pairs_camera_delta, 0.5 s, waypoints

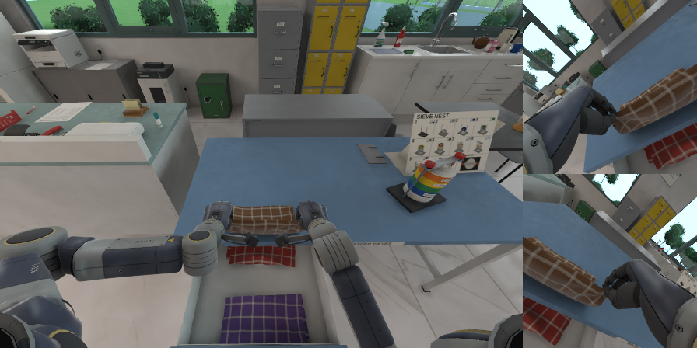R 130 153 616, -1 48 88, 0 -88 48, 0, tips 18 51 120, 24 58 126, 4 50 123, -13 49 122, -28 51 109. L -107 153 616, 0 47 88, 0 88 -47, 0, tips 17 -50 121, 21 -59 127, 5 -51 124, -13 -50 121, -28 -51 110. Base. Head 0 44. Camera 1478, 0 -72 -70

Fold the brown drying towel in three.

R: position x=+0 y=+25 z=-2 rotation rx=-3.4 ry=+0.0 rz=+0.0 thumb thumb_x=+2 thumb_y=+24 thumb_z=-15 index index_x=-4 index_y=-24 index_z=-11 middle middle_x=+0 middle_y=-5 middle_z=-3 ring ring_x=+0 ring_y=+0 ring_z=+0 little little_x=+0 little_y=+0 little_z=+0 | L: position x=+0 y=+25 z=-4 rotation rx=-3.4 ry=+0.0 rz=+0.1 thumb thumb_x=+3 thumb_y=-26 thumb_z=-16 index index_x=-1 index_y=+24 index_z=-11 middle middle_x=+0 middle_y=+6 middle_z=-3 ring ring_x=+0 ring_y=+0 ring_z=+0 little little_x=+0 little_y=+0 little_z=+0 | base forward=+0 left=+0 turn_left=+0.0
